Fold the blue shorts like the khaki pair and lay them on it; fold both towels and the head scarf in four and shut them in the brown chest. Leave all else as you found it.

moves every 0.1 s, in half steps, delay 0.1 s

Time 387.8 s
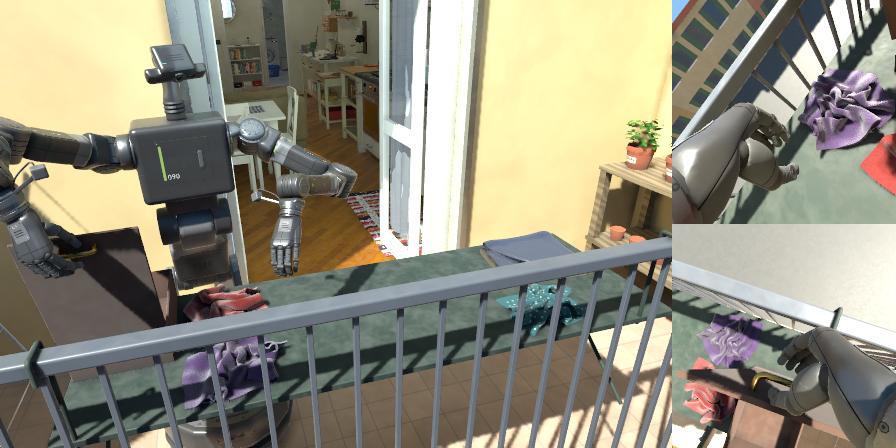C525 R353619478530570565519562424034t515522624i521571626m504571625r488572621l472574609e296569535 L455665534500600500520500598031t515477624i521431626m504430625r488430621l473427610e496637625

R500486500496500500500
R500486500496498500500
R500486500494498499500
R500488500
R499492502
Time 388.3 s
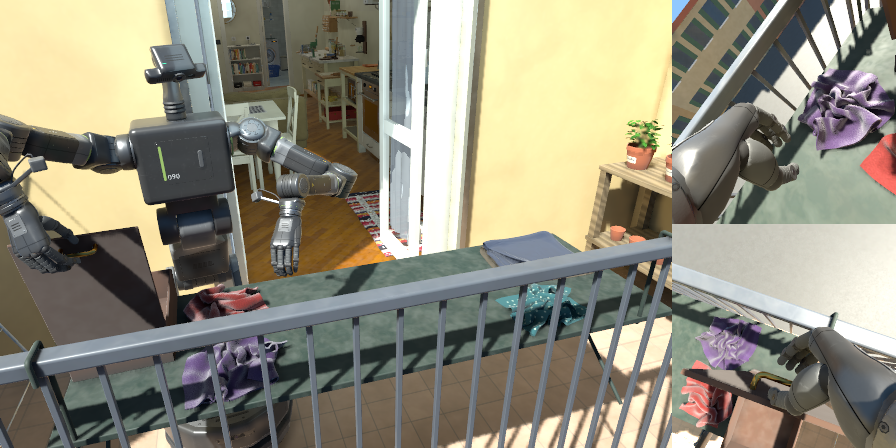C525 R353617477530573562520559422034t515522624i521571626m504571625r488572621l472574609e296568536 L455665534500600500520500598031t515477624i521431626m504430625r488430621l473427610e496637625

R499496502
hold
hold
R498482504492498503500
R499466506485496504500
R499444511478496505500
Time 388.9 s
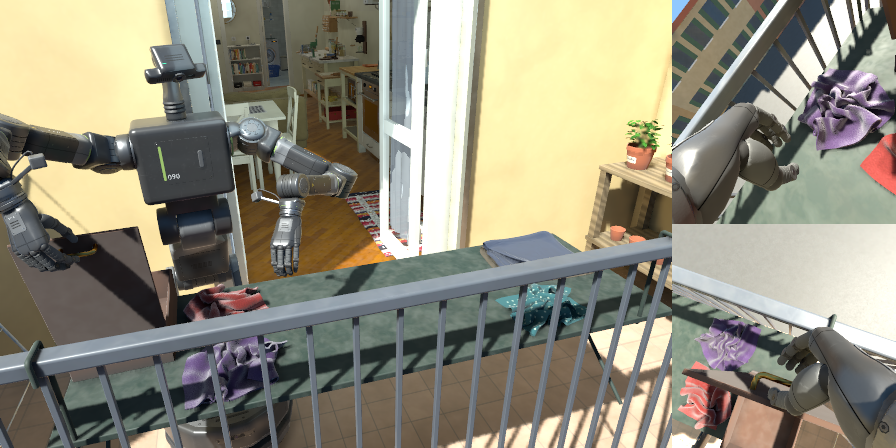C525 R353614477528575560520556420034t515522624i521571626m504571625r488572621l472574609e295566537 L455665534500600500520500598031t515477624i521431626m504430625r488430621l473427610e496637625

R498438517472494506500e475466528
R498442521470492507500
R499456524467490508500
R500472536470490507500
R502480550470486507500
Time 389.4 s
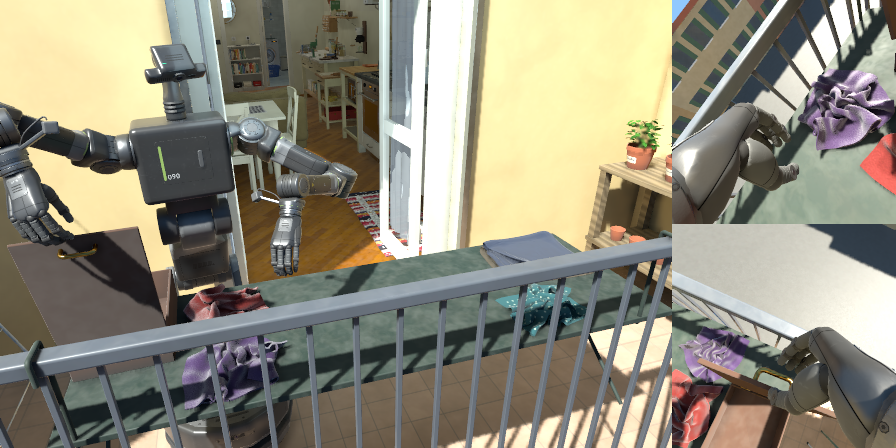C525 R352603481521589541523537410034t515522624i521571626m504571625r488572621l472574609e287558546 L455665534500600500520500598031t515477624i521431626m504430625r488430621l473427610e496637625

R505486570470484505500
R505490583470484505500
R508492587472484506500
R512496584472484506500
R520508581477480506500
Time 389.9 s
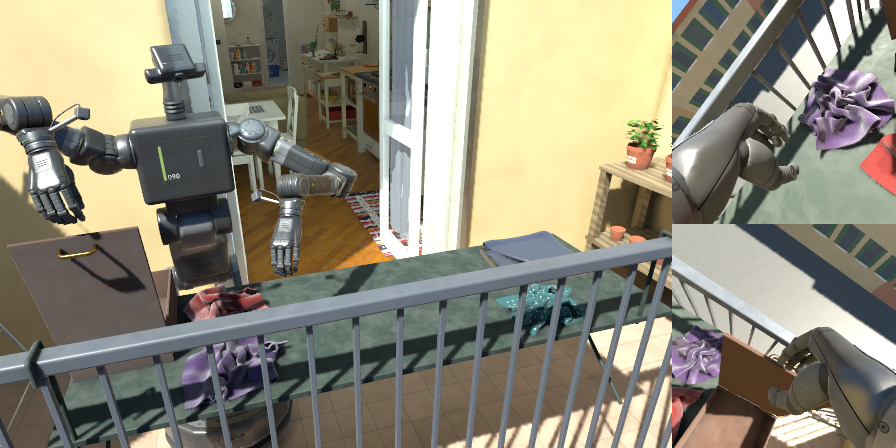C525 R353601497512597520533515407034t515522624i521571626m504571625r488572621l472574609e274553558 L455665534500600500520500598031t515477624i521431626m504430625r488430621l473427610e496637625

R526524578481478506500
R531546567487478507500
R535562555490478506500
R536576545493480505500
R534580539494484504500e521504477
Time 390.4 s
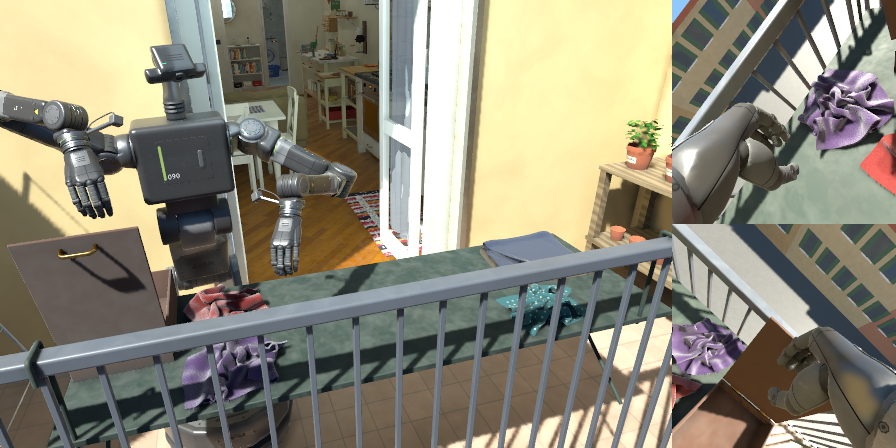C525 R360611514504600507549504413034t515522624i521571626m504571625r488572621l472574609e273552560 L455665534500600500520500598031t515477624i521431626m504430625r488430621l473427610e496637624

R534582535494486504500
R534584530492486503500
R534584526494486504500e537516456
R535582524495488502500e536534446
R530568517496490500500e531534451
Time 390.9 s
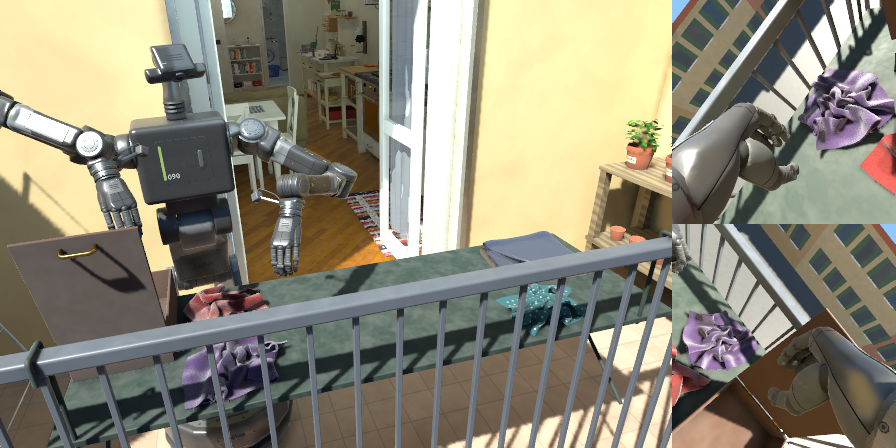C525 R369632521500600502560501420034t515522624i521571626m504571625r488572621l472574609e282555551 L455665534500600500520500598031t515477624i521431626m504430625r488430621l473427610e496637624

R521550511496494500500e529520465
R511526505
R503510504500498500500
hold
R496498503500500500500
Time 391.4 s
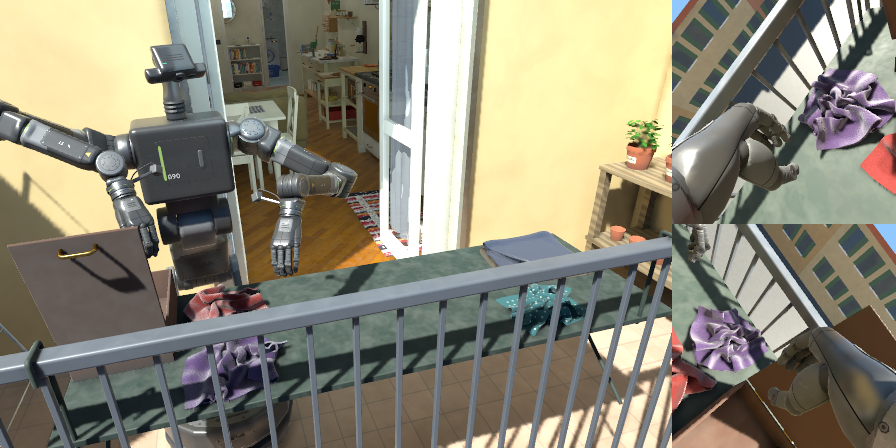C525 R373641523500600500563500422034t515522624i521571626m504571625r488572621l472574609e286558546 L455665534500600500520500598031t515477624i521431626m504430625r488430621l473427610e496637625

hold
hold
hold
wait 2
R498498499
hold
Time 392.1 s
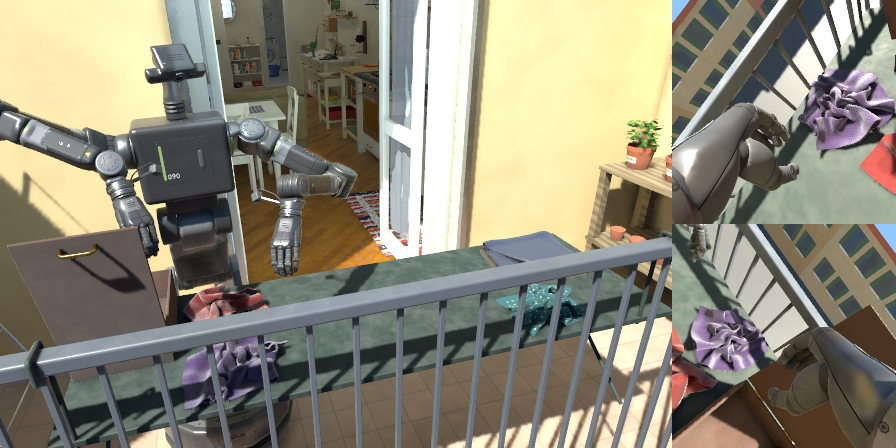C525 R373641523500600500563500422034t515522624i521571626m504571625r488572621l472574609e286558546 L455665534500600500520500598031t515477624i521431626m504430625r488430621l473427610e496637625

R498498499
hold
hold
B497501499
B489504497
R498498504 B476508495
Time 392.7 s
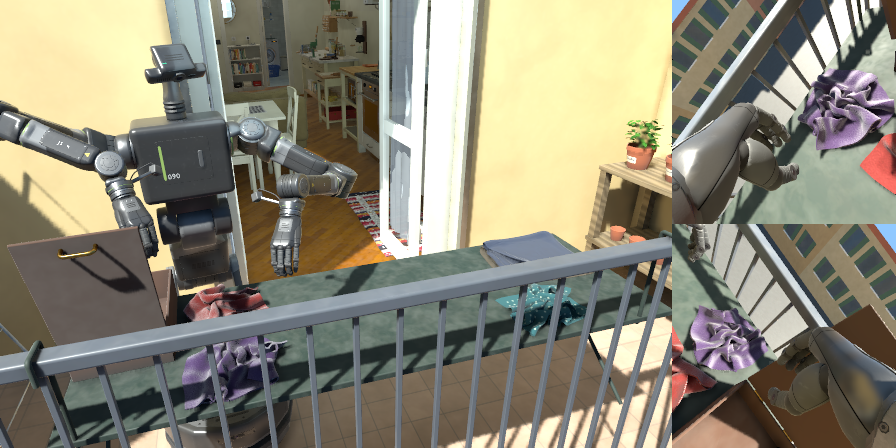C525 R372641523500600500563500422034t515522624i521571626m504571625r488572621l472574609e285558548 L455666535500600501520500598031t515477624i521431626m504430625r488430621l473427610e496637626

B463513492
B452517489
B445520487
B439522486
B437523485
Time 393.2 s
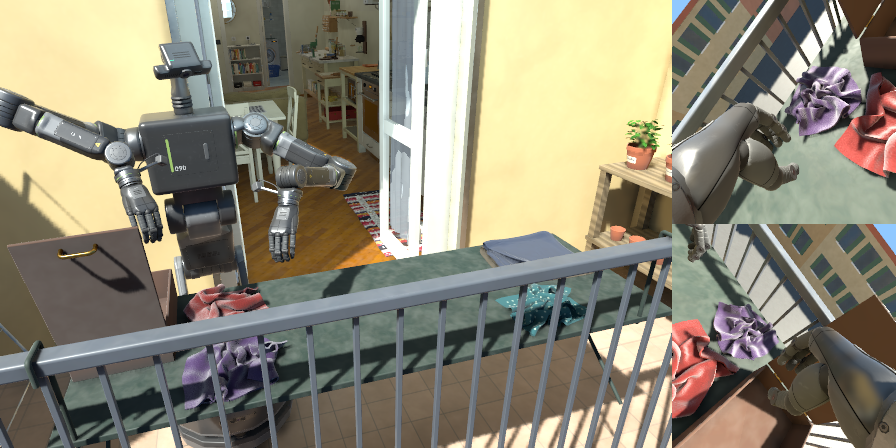C525 R368641551500600499560500420034t515522624i521571626m504571625r488572621l472574609e282558578 L451665559500600500524500597031t515477624i521431626m504430625r488430621l473427610e497637647

B438522485
B443520487
B449518489
B458515490
B468512492
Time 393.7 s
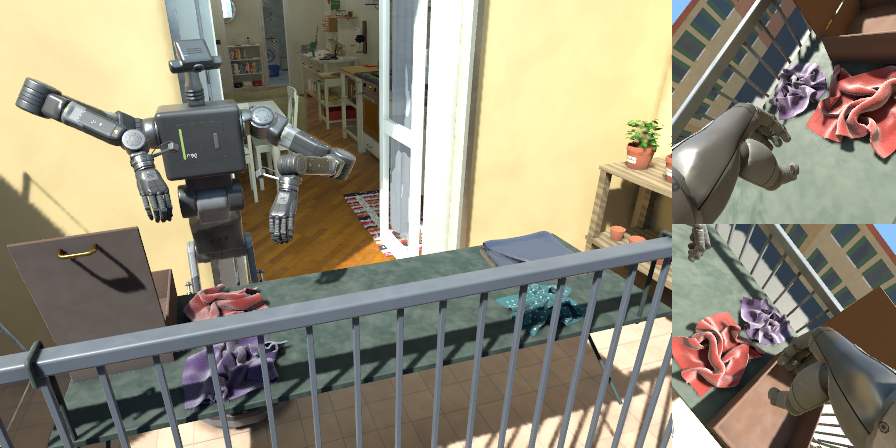C525 R366640581499600499556500417034t515522624i521571626m504571625r488572621l472574609e281558612 L449665586500600500529500596031t515477624i521431626m504430625r488430621l473427610e498637671

B480507495
hold
hold
hold
hold
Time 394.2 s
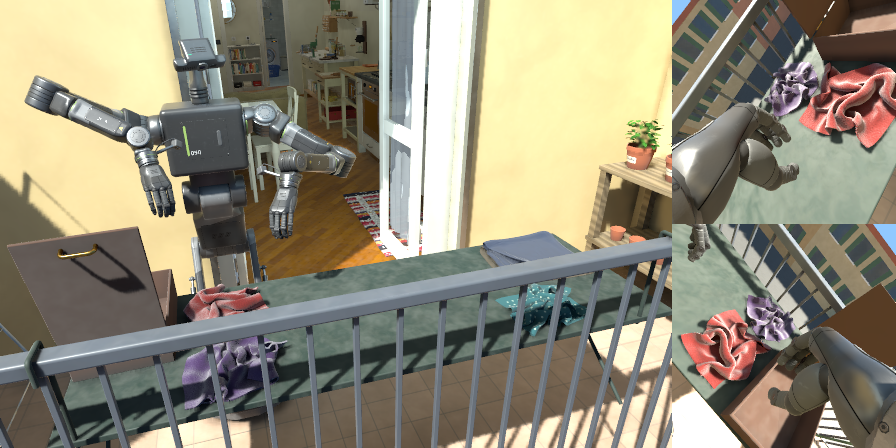C525 R365641585499600500555500416034t515522624i521571626m504571625r488572621l472574609e281558618 L449666589500600500529500596031t515477624i521431626m504430625r488430621l473427610e498637675

hold
hold
hold
hold
hold
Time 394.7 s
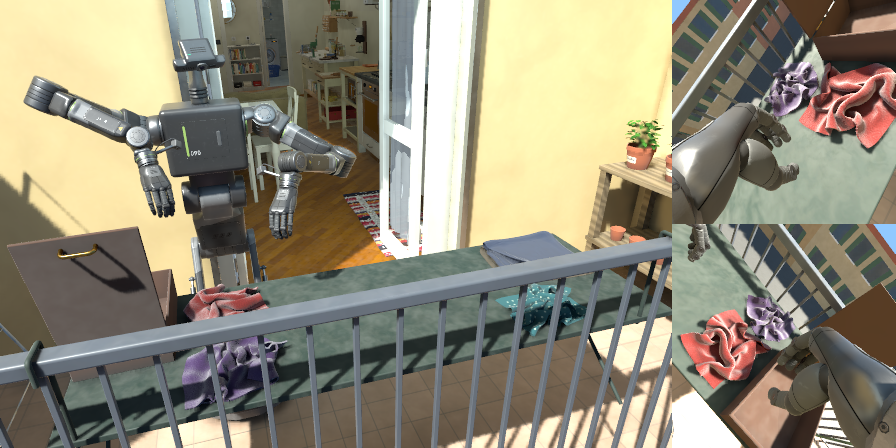C525 R365641586499600499555500417034t515522624i521571626m504571625r488572621l472574609e281558618 L449665590500600500529500596031t515477624i521431626m504430625r488430621l473427610e498637676

hold
R496498500
R488494496497502501500
R477490488495506502500
R462486479494510504500
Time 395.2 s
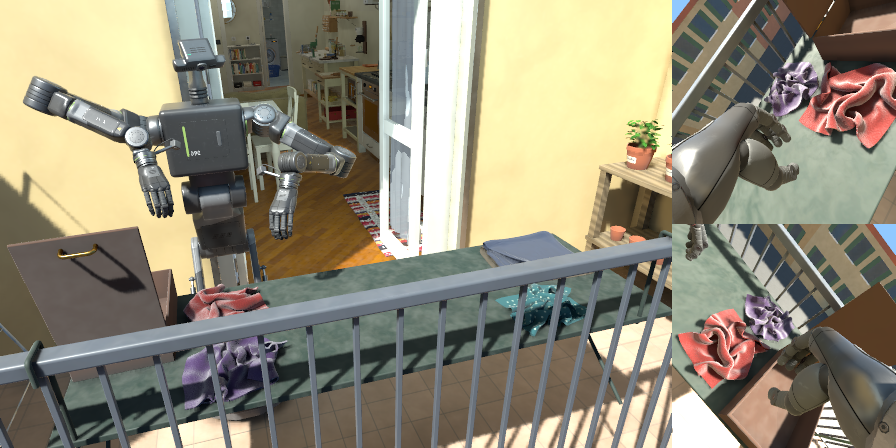C525 R363640585499600498554499416034t515522624i521571626m504571625r488572621l472574609e280558619 L449665590500600500529500596031t515477624i521431626m504430625r488430621l473427610e498637675

R444482470492514503500e468496529
R427478462489518504500e459496538
R416474463489522504500e453500546
R402472463489524504500e447506552
R393474464489526504500e440512557
